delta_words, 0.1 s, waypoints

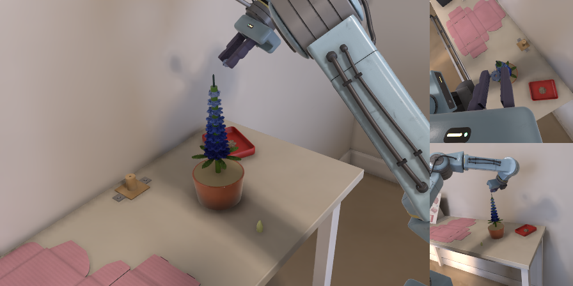R 7 336 854, -70 64 -33, -44 -1 90, 20. Camera 665, -2 53 85, 100 4 0

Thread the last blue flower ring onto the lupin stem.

R left 7 near 3 tipaway 0 close 5
